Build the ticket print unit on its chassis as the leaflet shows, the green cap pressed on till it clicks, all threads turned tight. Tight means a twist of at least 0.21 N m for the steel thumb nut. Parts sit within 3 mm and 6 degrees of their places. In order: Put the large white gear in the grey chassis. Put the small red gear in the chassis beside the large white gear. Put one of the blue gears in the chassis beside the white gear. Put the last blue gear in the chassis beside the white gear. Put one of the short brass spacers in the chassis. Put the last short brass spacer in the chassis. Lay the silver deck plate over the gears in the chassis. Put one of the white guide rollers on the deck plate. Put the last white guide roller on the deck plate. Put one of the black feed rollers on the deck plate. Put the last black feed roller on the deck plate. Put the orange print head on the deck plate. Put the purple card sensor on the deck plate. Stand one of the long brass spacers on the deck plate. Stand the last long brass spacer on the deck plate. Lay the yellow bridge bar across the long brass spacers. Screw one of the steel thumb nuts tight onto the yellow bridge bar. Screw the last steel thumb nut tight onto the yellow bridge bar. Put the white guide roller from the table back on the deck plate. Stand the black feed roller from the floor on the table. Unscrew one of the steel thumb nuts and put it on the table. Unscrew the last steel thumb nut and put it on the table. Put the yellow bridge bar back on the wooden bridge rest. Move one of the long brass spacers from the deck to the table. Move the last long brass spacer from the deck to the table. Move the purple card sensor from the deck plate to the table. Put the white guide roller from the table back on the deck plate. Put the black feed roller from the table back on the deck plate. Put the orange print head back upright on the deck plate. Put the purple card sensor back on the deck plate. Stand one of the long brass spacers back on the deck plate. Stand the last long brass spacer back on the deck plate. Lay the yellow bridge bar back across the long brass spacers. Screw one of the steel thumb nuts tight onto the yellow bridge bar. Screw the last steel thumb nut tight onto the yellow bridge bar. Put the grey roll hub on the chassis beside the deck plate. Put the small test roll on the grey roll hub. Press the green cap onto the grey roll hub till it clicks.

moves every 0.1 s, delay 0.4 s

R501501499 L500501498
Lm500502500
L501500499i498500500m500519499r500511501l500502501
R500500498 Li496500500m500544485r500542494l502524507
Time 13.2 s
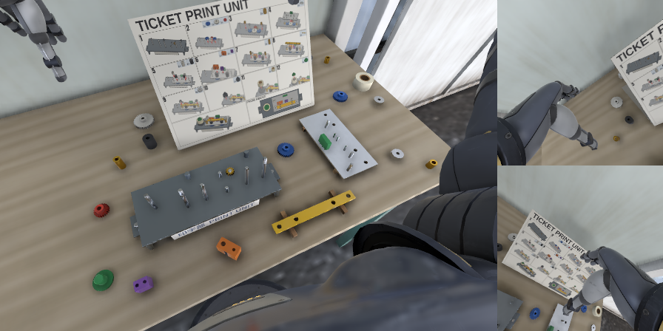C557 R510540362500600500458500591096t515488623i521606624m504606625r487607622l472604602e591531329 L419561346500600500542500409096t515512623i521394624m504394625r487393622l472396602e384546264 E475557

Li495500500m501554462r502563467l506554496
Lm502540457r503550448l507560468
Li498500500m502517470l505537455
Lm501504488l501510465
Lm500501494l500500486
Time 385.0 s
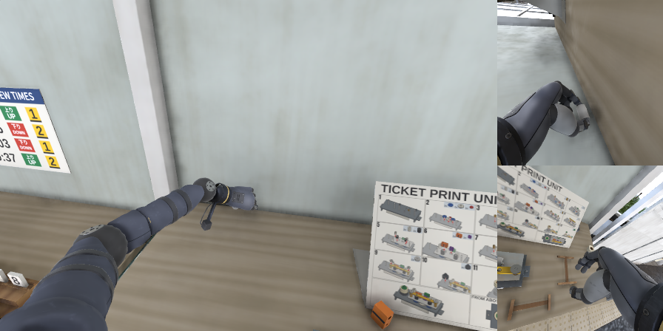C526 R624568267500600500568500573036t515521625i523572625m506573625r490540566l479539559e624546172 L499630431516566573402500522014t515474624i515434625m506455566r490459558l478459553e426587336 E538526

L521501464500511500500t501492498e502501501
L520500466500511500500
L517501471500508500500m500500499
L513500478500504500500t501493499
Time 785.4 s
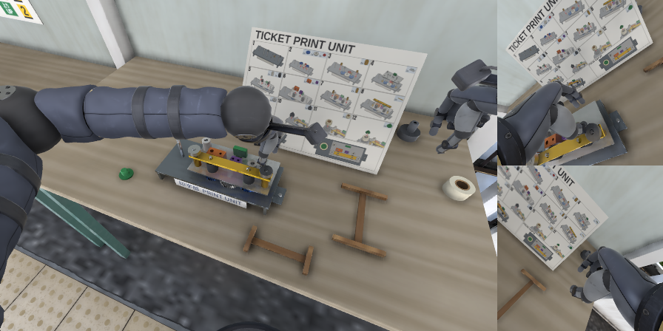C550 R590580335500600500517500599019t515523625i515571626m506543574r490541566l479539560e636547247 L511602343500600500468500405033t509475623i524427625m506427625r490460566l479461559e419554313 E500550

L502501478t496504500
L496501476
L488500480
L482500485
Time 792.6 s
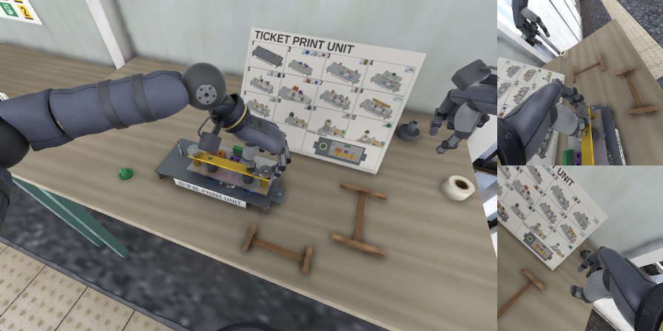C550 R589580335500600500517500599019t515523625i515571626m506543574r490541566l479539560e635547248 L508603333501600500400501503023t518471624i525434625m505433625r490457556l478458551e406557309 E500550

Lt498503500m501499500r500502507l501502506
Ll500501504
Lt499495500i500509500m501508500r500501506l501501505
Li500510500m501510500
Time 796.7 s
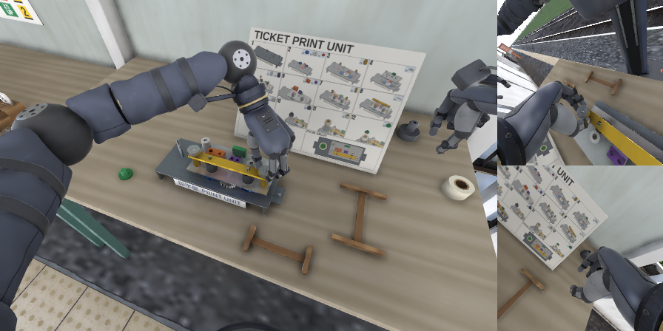C550 R589580335500600500517500599019t515523625i515571626m506543574r490541566l479539560e635547248 L508602333501600499435501576021t516471624i524434626m505437625r490457556l478458551e426562314 E500550

Lt511496500i498509497m500502498
Lt511497500i499508498m500501499
L493501497t510503502i500502499m500496500r500501502l501501503
L493501496t509510502i500496499m500490501r500502507l501503505
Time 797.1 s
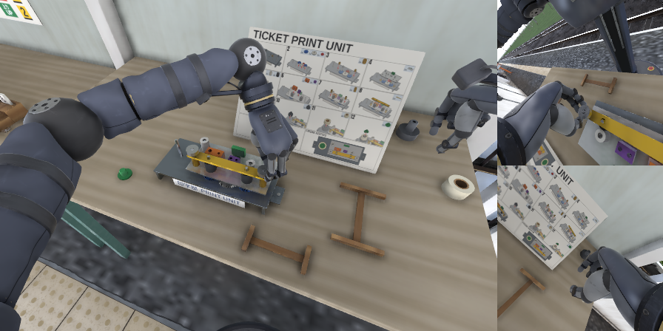C550 R589580334500600500517500598019t515523625i515571626m506543574r490541566l479539560e634547248 L509602333500600499449501586012t504465621i524435626m506441624r490457556l478458551e429560315 E500550

Lt508512502i500493499m500488501r500502509l500502504
Lt507508501m500490501l500501503
Lt503504501m500496500
L500500499500491500500l501500502
L500500499501473500500m500501500
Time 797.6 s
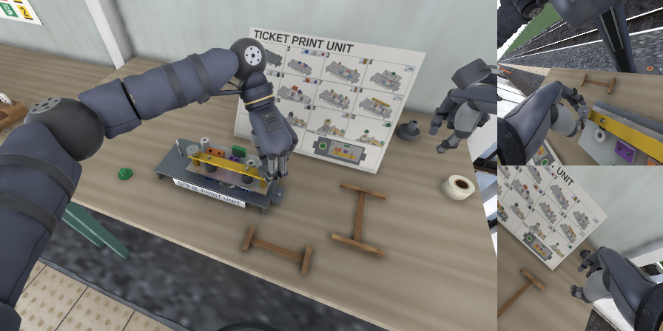C550 R589580335500600500517500599019t515523625i515571626m506543574r490541566l479539560e634547248 L508602333500600499449501586019t507469623i524434626m506438624r490458558l478459553e429560315 E500550

L498501498501460500500t499499500l501500502
L496501498500455499500e470497493
L497500498500455499500e472494492
L499500498500455500500l500500501
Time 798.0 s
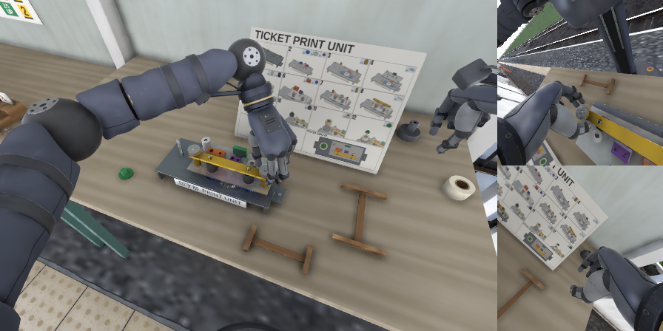C550 R589580335500600500517500599019t515523625i515571626m506543574r490541566l479539560e635547248 L508602333500600499445500584037t516479625i524427625m506427625r490460565l478461557e428560315 E500550

L500500498500465499500
L500500498500483499500
hold
hold
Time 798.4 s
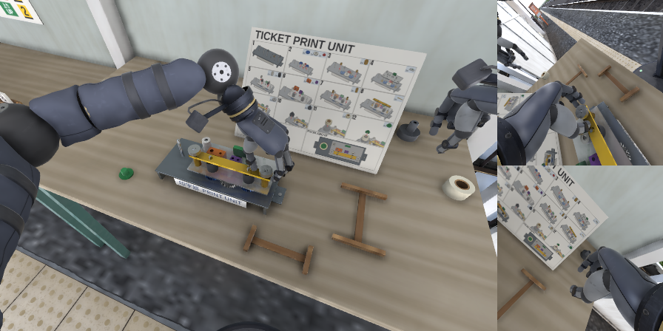C550 R590580335500600500517500599019t515523625i515571626m506543574r490541566l479539560e636547248 L508602333500600500407500536036t515479625i524427625m506428625r490460566l479461559e413560311 E500550

hold
hold
Lt500495500i500503500m500504500
Li500510500m500510500
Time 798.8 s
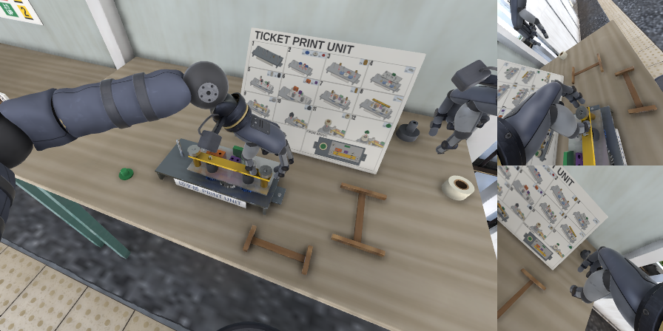C550 R589580335500600500517500599019t515523625i515571626m506543574r490541566l479539560e635547248 L508602333500600500400500505036t515479625i524427625m506428625r490460566l478461559e407558309 E500550

Lt500495500m500505500
Lt500495500i500504500m500505500
Lt500499500m500502499
Lt501488497i499505499m500507498r500500499l500500499
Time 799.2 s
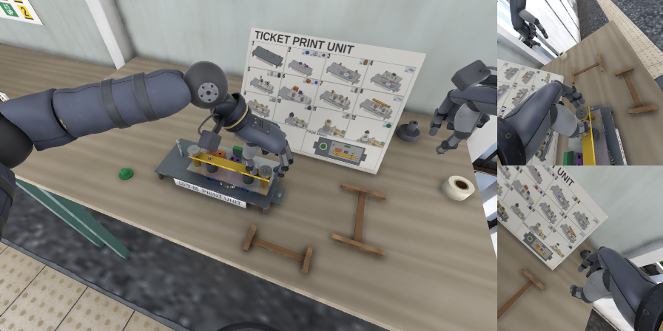C550 R589580335500600500517500599019t515523625i515571626m506543574r490541566l479539560e635547248 L508602333500600500400500505032t515476625i524429625m506430625r490460566l478461559e407558309 E500550

Lt502476492i498512497m500512495r500500497l501500497
Lt502476492m500513495
Lt502479493m499512495r500500497l501499497
Lt502480493r500500497
Ll501499498
Li498510497m500511496r500500497l500500498
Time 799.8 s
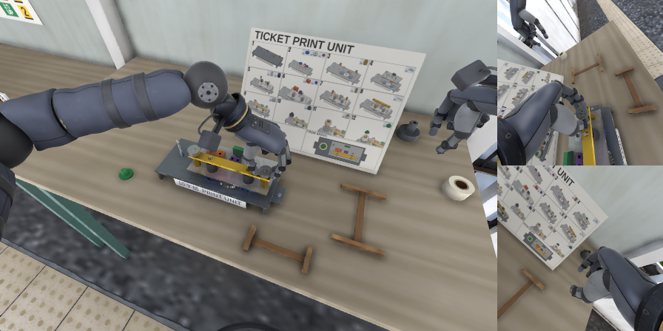C550 R589580335500600500517500599019t515523625i515571626m506543574r490541566l479539560e635547248 L508602333500600500400500506022t515472624i524436625m506434626r490460565l478461558e407558309 E500550

hold
L498500499500501500500i498510496r500499497l500500498
L497500500500510500500
L497500500500520500500e520504508
L497500500500525500500t501475491i498514495m500514494r500499498l500499499
L497500499501525500500t499472489i498517494m500516493
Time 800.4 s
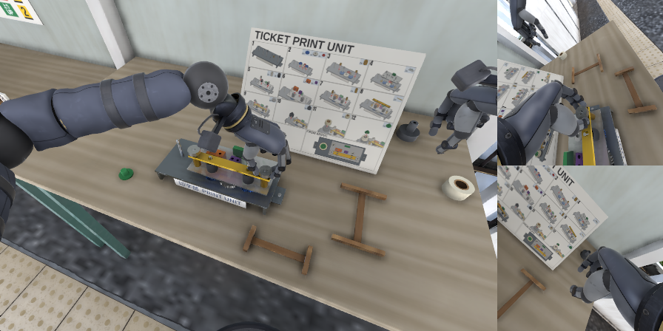C550 R589580335500600500517500599019t515523625i515571626m506543574r490541566l479539560e635547248 L508603333500600500400500506021t515472624i524436625m505435625r490460559l479460554e407558309 E500550

L497500498501516500500r500499499l500499499
L498500499500506500500t496473489r500498499l500499499
hold
Lt495474490i497515495
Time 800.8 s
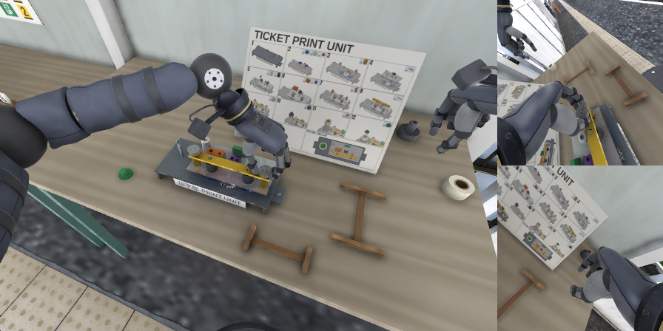C550 R589580335500600500517500598019t515523625i515571626m506543574r490541566l479539560e635547248 L508602333500600499406500533021t519470624i524434625m505435625r490459557l478459552e410559310 E500550

L498500500500502500500t494476491i497514496m501515494
L498500500500511500500
L498500500501520500500t493477491i497513496m501514494
L498500501501524500500t492479492m500514494
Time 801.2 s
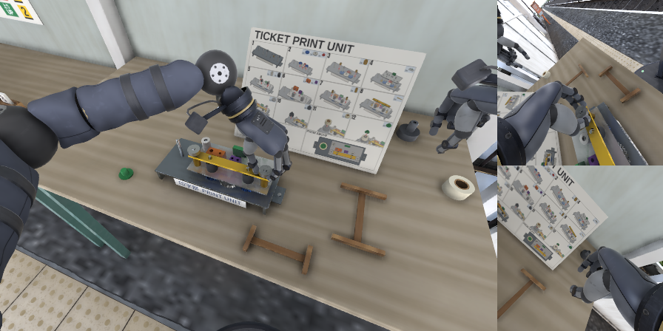C550 R589580335500600500517500599019t515523625i515571626m506543574r490541566l479539560e635547248 L508602333500600499409500542019t520470624i525436625m505435625r490457556l478458551e413560311 E500550

L498500501500524500500t490480492i498512496m500512495e532498508
L498500501500516500500t488480493
Lt487481493i499511496
Lm500514495
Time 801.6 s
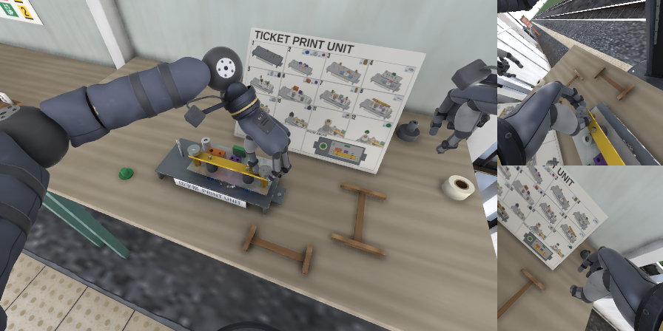C550 R589580335500600500517500599019t515523625i515571626m506543574r490541566l479539560e635547248 L508602333500600500418500558020t521470624i523436625m506435625r490457556l478458551e417561312 E500550

Li499510497m500514494
Lt495485495i499508498m500511496
Lt498495499i499503500m500504499
L500501500t500501500i499499500m500499500
